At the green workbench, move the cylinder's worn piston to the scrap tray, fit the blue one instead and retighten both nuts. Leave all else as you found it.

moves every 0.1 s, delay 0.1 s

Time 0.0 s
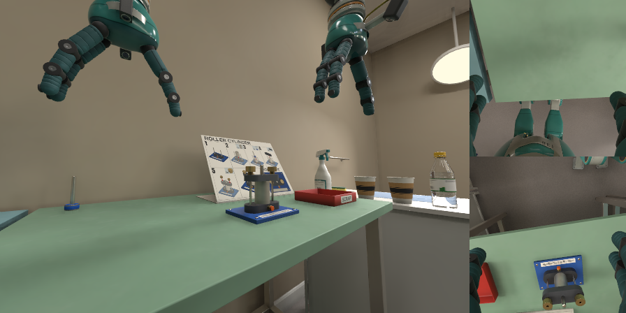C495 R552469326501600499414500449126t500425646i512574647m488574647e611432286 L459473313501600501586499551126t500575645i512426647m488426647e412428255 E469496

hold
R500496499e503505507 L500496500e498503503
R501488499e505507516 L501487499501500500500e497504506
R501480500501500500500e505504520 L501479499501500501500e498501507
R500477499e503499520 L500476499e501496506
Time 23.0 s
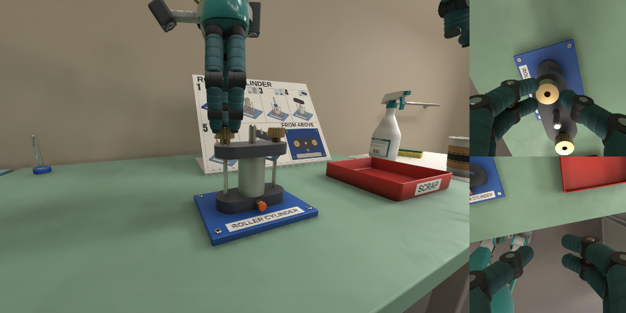C513 R561477301500600500597500524029t500476646i512522646m488522646e621439261 L497500309500600500516500599020t500520644i512483646m488483646e424433295 E501513

L500500500500560500500t500501501m500497501e498512505
L500500500500560500500
L501500499499560500500t500501500i500498500e500510504
L500500500499560500500t500501500m500499500
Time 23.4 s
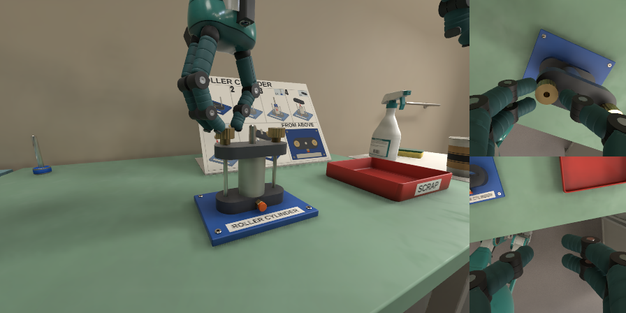C513 R561477301500600500597500524029t500476646i512522646m488522646e621439261 L497500309500600500587500549024t500521645i512480646m488480647e423438297 E501513

L500500500500560500500t500501500
L500500500500560500500e499510504
L500501500500560500500
L500500500499560500500
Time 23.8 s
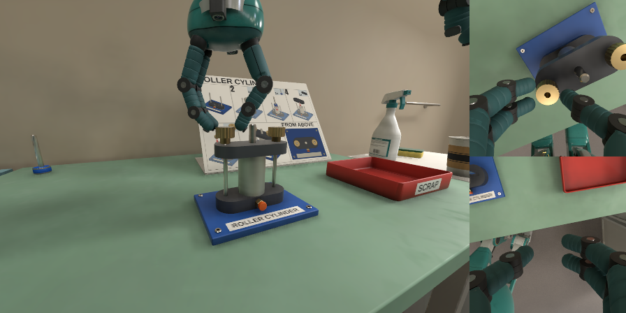C513 R561476301499600500597500524029t500476646i512522646m488522646e621439261 L497500310500600500593500463025t500522645i512479646m488479646e423443299 E501513

L500501499499560500500e500510503
L500500500499560499500
L500500500500560500500
L500500500500560500500e502506502
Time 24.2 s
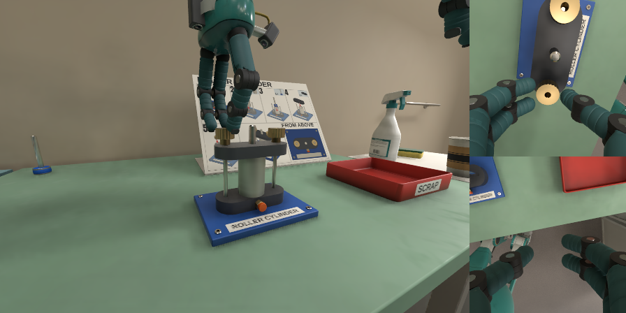C513 R561477301500600500597500524029t500476646i512522646m488522646e621439261 L497501309500600500529500404025t500522645i512479646m488479646e423448300 E501513

L500500500499560500500
L500500500499560500500
L500501500500560500500
L500503500500560500500
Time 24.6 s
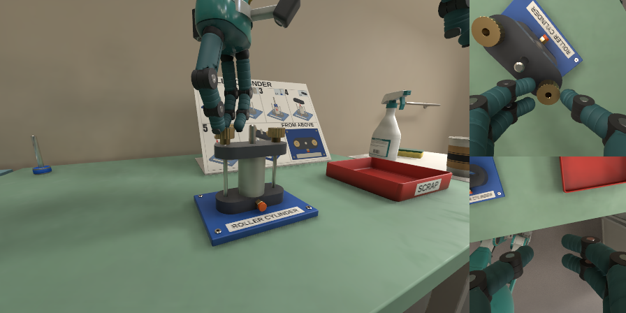C513 R561477301500600500597500524029t500476646i512522646m488522646e621439261 L497500309500600500443500418025t500522645i512479646m488479646e423452301 E501513

L500505500499555500500e501509502
L500503500499535500500e501504501
L500501500500513500500
L500500500
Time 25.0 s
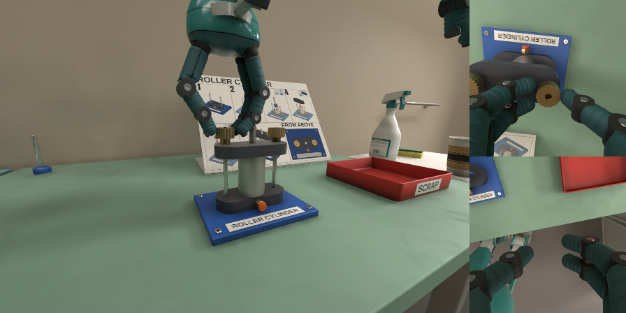C513 R561477301500600500597500524029t500476646i512522646m488522646e621439261 L497502309500600500409500458026t500522645i512479646m488479646e423454301 E501513

hold
Lt500496500i500503500m500504500
Lt500495500i500504500m500505500
Lt500498500
Lt500501500i500504500m500504500
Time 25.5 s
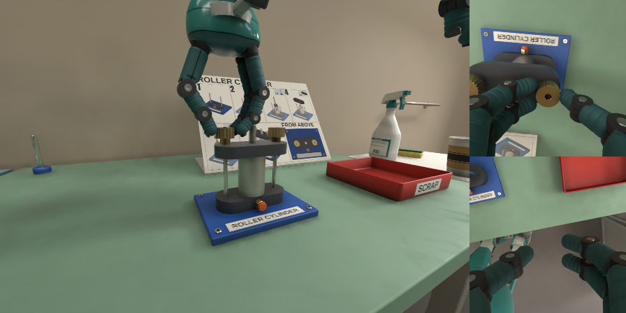C513 R561477301500600500597500524029t500476646i512522646m488522646e621439261 L497502309500600500409500459021t500520646i512481646m488482646e423454302 E501513

Lt500495498i500502499m500502499
Lt500487495i500507497m500507497
Lt500481492i500511495m500511495
Lt500480492i500512496m500512495
L501499500500496500500t500480491i500513495m500513495
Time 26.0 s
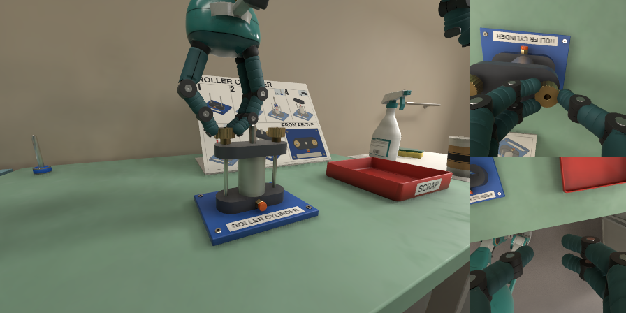C513 R561477301500600500597500524029t500476646i512522646m488522646e621439261 L497502309500600500409500459015t500518645i512485645m488486645e423454302 E501513

L501499501500476500500
L501500501501454500500
L500499501501443500500e498492498
L500499501501441500500
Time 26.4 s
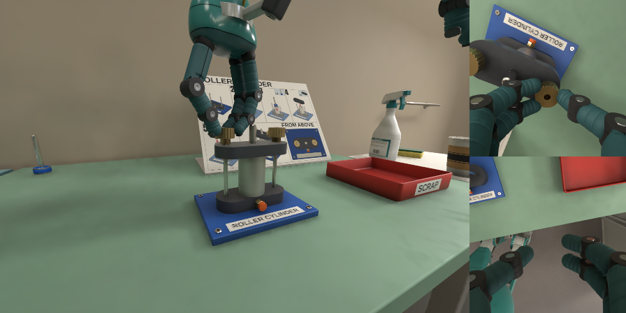C513 R561477301500600500597500524029t500476646i512522646m488522646e621439261 L497502309500600500445500417015t500518645i512485645m488486645e423452301 E501513

L501500501501441500500
L501499501501441500500e499488497
L500499501500441499500
L500499501500441499500
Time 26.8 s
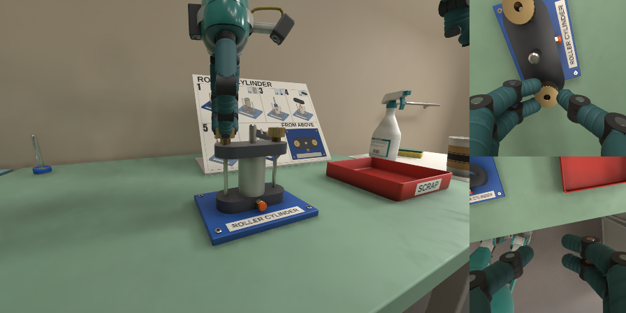C513 R561477301500600500597500524029t500476646i512522646m488522646e621439261 L497502309500600500518500402015t500518645i512486645m488486645e423449300 E501513

L500499501501440500500
L500499501501441501500e500489497
L500499501500442500500
L500500501500441500500
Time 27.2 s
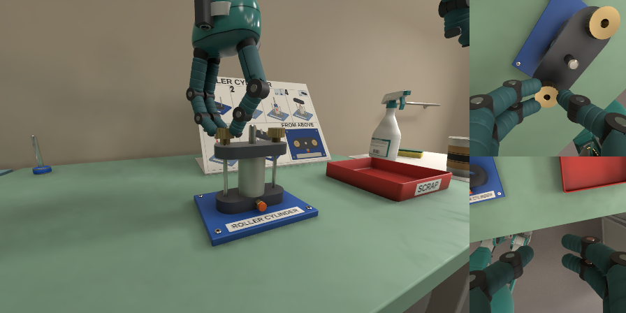C513 R561477301500600500597500524029t500476646i512522646m488522646e621439261 L497502309500600500587500451015t500517645i512485645m488486646e423446299 E501513

L500499501501441500500e500488497
L500499501501442500500
L500499501500442500500
L500499501500441500500e501489496
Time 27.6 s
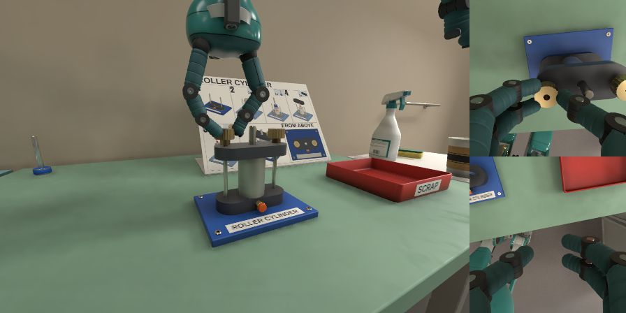C513 R561477301500600500597500524029t500476646i512522646m488522646e621439261 L497502309500600500589500545015t500517645i512485645m488486646e423441298 E501513

L500499500500441500500
L499499500500442500500e502487495
L499499500500442501500
L500499500501442501500
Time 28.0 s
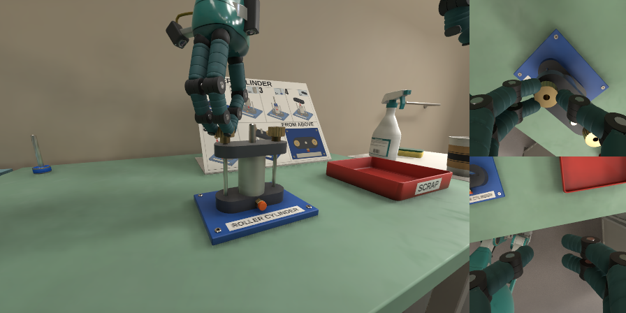C513 R561476301499600500597500524029t500476646i512522646m488522646e621439261 L497501310500600500533500594015t500517644i512485645m488485646e423436296 E501513

L500499500501442500500
L500499500500441500500e503486494
L500499500500441500500
L500500500501446500500
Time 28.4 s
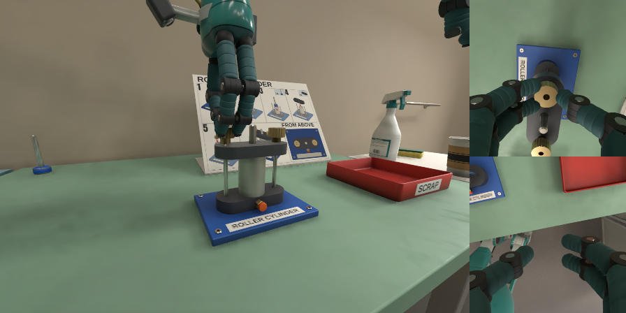C513 R561477301500600500597500524029t500476646i512522646m488522646e621439261 L497502310500600500440500580015t500517644i512485645m488486646e425430293 E501513

L500499500500466500500
hold
L501500500500498500500
Lt500482492m500514494
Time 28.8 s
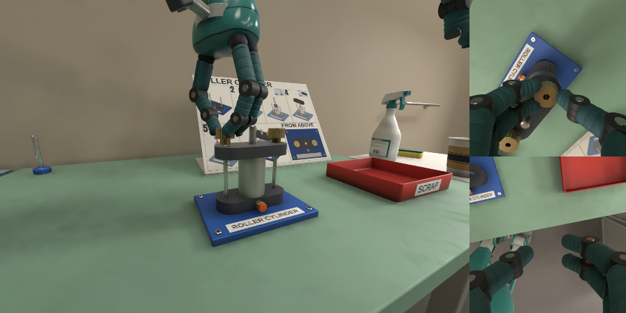C513 R561477301500600500597500524029t500476646i512522646m488522646e621439261 L497502309500600500419500558015t500517644i512485645m488486646e425428293 E501513

hold
Lt500486495i500510497m500511496
L501499500t500495498i500503499m500504499
L500498500500503500500t500501500i500499500m500499500
L500497500500517500500t500502500i500498500m500498500
L500497500500533500500i500498500m500497500
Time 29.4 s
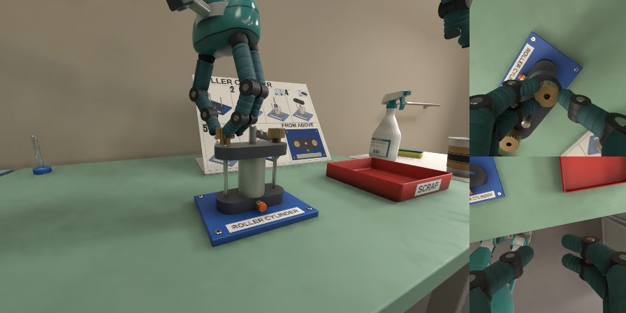C513 R561477301500600500597500524029t500476646i512522646m488522646e621439261 L497502309500600500419500559017t500519645i512484646m488485646e425428293 E501513

L500497500500547500500
L500498500500556500500m500499500e498509504
L500499500500559500500t500501500i500498500m500498500
L500500501500560500500m500497500
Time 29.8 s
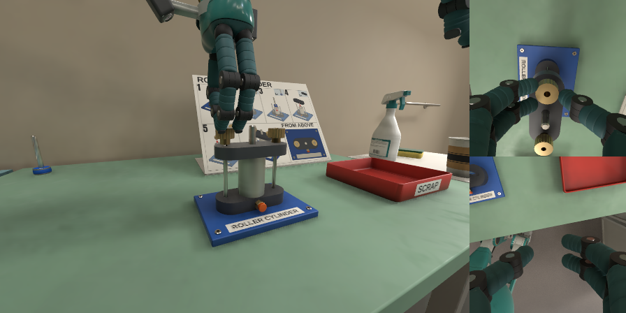C513 R561477301500600500597500524029t500476646i512522646m488522646e621439261 L497500309500600500483500598021t500520645i512482646m488482646e424433295 E501513

L500501500500560500500t500502500i500498500
L501501500499560500500i500498501e500509504
L501500500499560500500
L500499500500560500500
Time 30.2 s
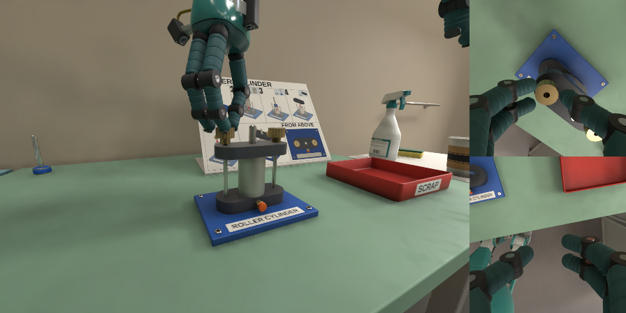C513 R561477301500600500597500524029t500476646i512522646m488522646e621439261 L497500310500600500566500575025t500522645i512480646m488480646e423438297 E501513

L500501500500560500500
L500500500500560500500m500499501
L500500500500560500500
L500500499500560500500e500509503
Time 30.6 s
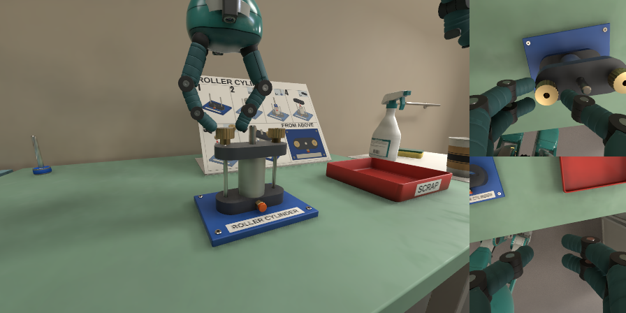C513 R561477301500600500597500524029t500476646i512522646m488522646e621439261 L497500310500600500600500495026t500522645i512479647m488479647e423444299 E501513

L500500499500560500500
L500500500499560500500
L500500500499560500500e500507502
L500501500499559500500
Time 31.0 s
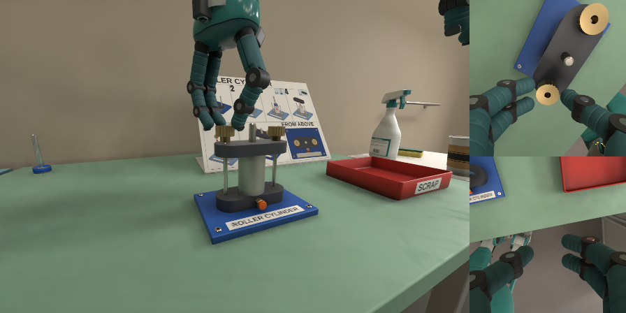C513 R561476301499600500597500524029t500476646i512522646m488522646e621439261 L497499309500600500567500426026t500522645i512479647m488478647e423446300 E501513

L500500500500560500500
L500500500500560500500
L500500500499560500500
L499500500499560500500e499506501
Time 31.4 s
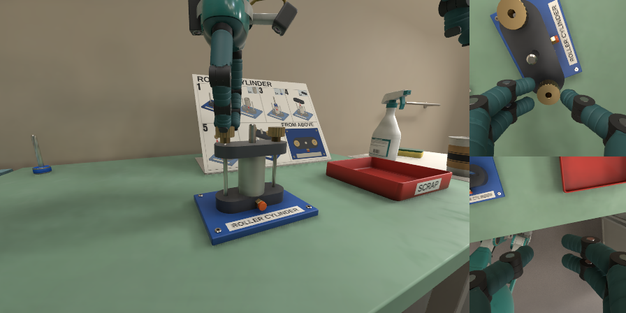C513 R561476301500600500597500524029t500476646i512522646m488522646e621439261 L497500309500600500484500401026t500522645i512479647m488478647e423450301 E501513

L499503500500560500500
L500504500500556500500
L500505500499535500500
hold
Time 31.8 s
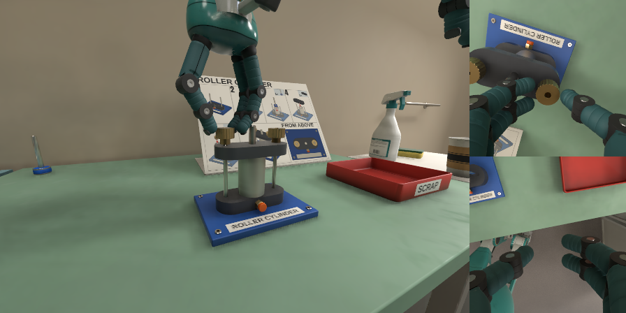C513 R561477301500600500597500524029t500476646i512522646m488522646e621439261 L497501309500600500411500455026t500522645i512479647m488478647e423455302 E501513

L500500500500502500500
hold
hold
Lt500497501i500505500m500505500
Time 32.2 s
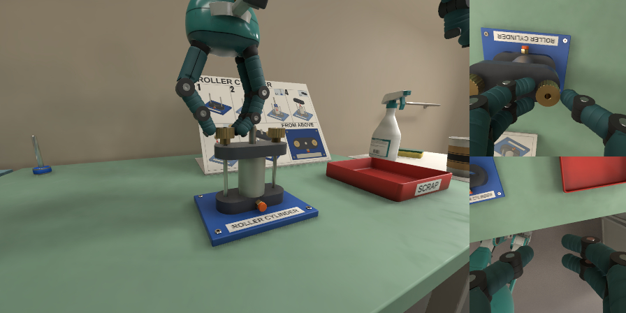C513 R561477301500600500597500524029t500476646i512522646m488522646e621439261 L497502309500600500409500459026t500522645i512479647m488478647e423455302 E501513

Lt500496501m500506500
Lt500495500i500506500m500506500
Lt500497499i500502499m500502499
Lt500492496i500505497m500505497
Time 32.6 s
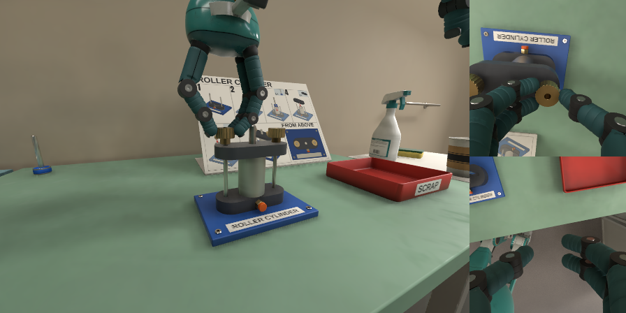C513 R561477301500600500597500524029t500476646i512522646m488522646e621439261 L497502309500600500409500459018t500519646i512484647m488484647e423455302 E501513

Lt500486494i500510496m500509496
L501500500500496500500t500483492i500512495m500511495
L501499500501476500500t500482492i500513495m500511496
L501499500501454500500t500481491i500513494m500512495
L501499500500443500500t500480491i500514494m500513495e499490498
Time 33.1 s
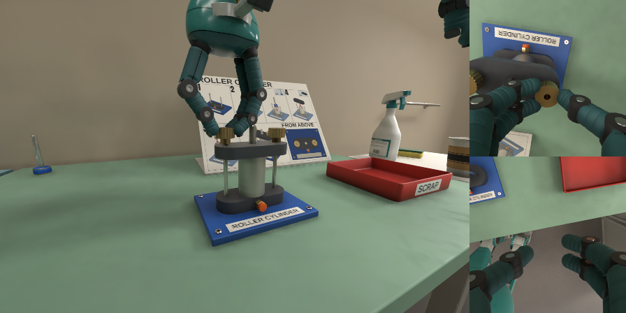C513 R561477301500600500597500524029t500476646i512522646m488522646e621439261 L497502309500600500416500446015t500518645i512485646m488486645e423455302 E501513

L501499501500441500500i500514495
L501499501501441500500
L501499501501441500500
L501499501501441500500e498489497
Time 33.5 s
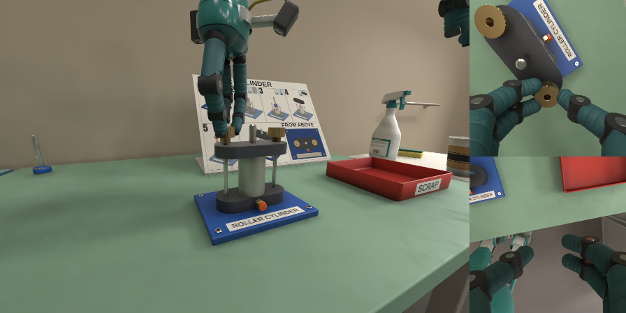C513 R561477301500600500597500524029t500476646i512522646m488522646e621439261 L497502309500600500485500401015t500518645i512486646m488486645e423451301 E501513

L501499501501441500500
L501499501501441500500
L500499501501441500500
L500499501501440500500e500489497
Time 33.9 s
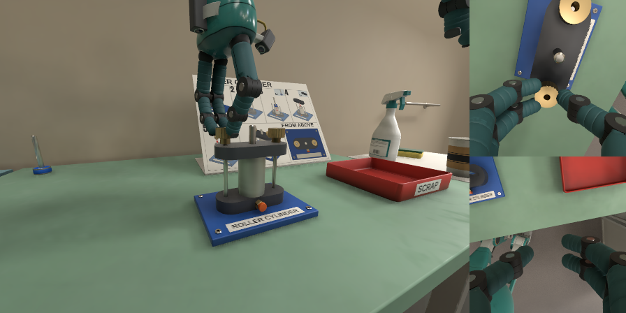C513 R561477301500600500597500524029t500476646i512522646m488522646e621439261 L497502309500600500566500425015t500517645i512485646m488486645e423448300 E501513

L500499501500440500500
L500499501500441500500
L500499501501442500500e500488497
L500499501501442500500
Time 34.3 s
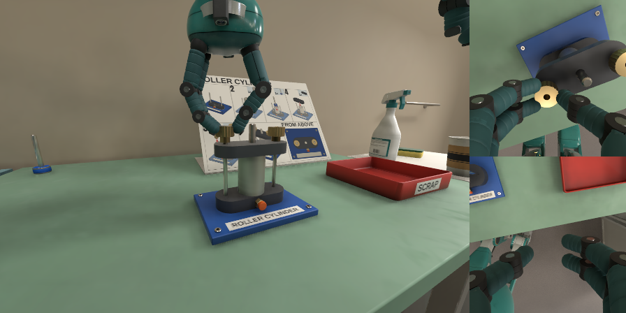C513 R561476301500600500597500524029t500476646i512522646m488522646e621439261 L497501309500600500600500503015t500517644i512485646m488486645e423443299 E501513

L500499501501441500500
L499499501500441500500e500487495
L499499501500442500500
L499499500500442500500
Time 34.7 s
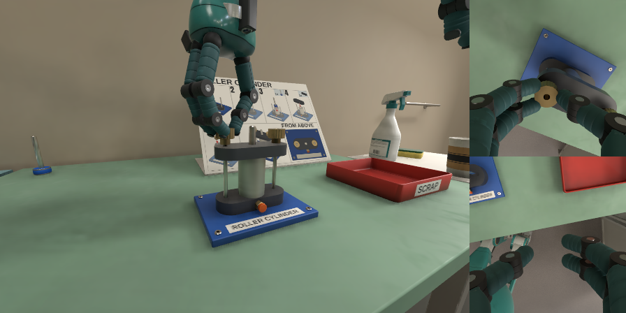C513 R561477301500600500597500524029t500476646i512522646m488522646e621439261 L497502309500600500562500579015t500517644i512485646m488486646e423439297 E501513

L500499500501441500500
L500499500501441500500e504485494
L500499500500442500500
L500499500500442500500
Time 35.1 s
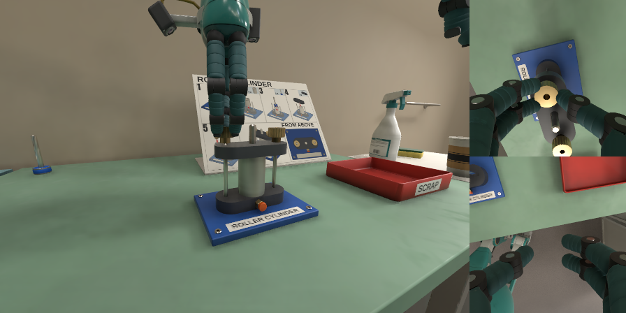C513 R561477301500600500597500524029t500476646i512522646m488522646e621439261 L497501310500600500469500595015t500517644i512485646m488486646e424432294 E501513

L500499500500446500500
L500499500500466500500
L500499500500487500500t500484494i500513495m500512496
Lt500488496i500510496m500509497
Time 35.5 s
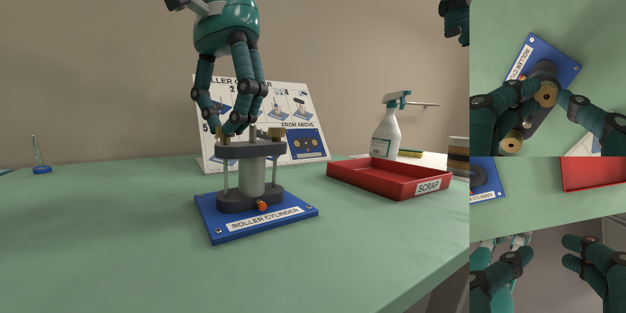C513 R561477301500600500597500524029t500476646i512522646m488522646e621439261 L497501310500600500419501558015t500517644i512485646m488486646e425429293 E501513

hold
Lt500487495
hold
Lt500493497i500505498m500505498
L500499500t500501500i500501500m500501500
L500498500500509500500t500502500i500499500m500499500
L500497500500525500500t500502500i500497500m500497500
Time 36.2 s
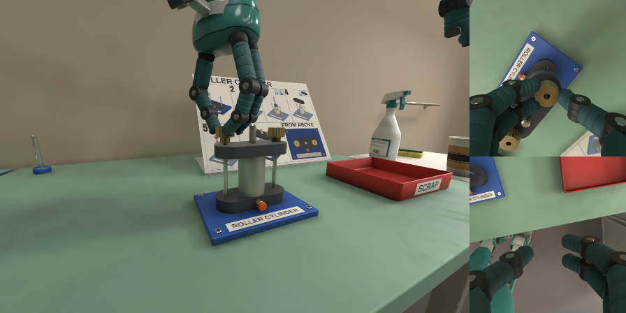C513 R561477301500600500597500524029t500476646i512522646m488522646e621439261 L497501310500600500419500558017t500519645i512484646m488485646e425429293 E501513

L500497500500541500500t500502500m500497500
L500498500500552500500e500508504
L500499500500558500500i500498500m500497500
L500499500500560500500i500498500
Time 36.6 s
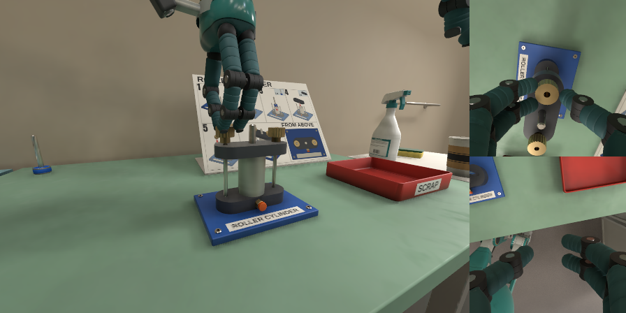C513 R561477301500600500597500524029t500476646i512522646m488522646e621439261 L497500310500600500472500596023t500522645i512481646m488482646e424433295 E501513

L500500500499560500500m500498500
L500500500500560500500m500498500
L501501500500560500500i500499500e500510504
L501500500500560500500
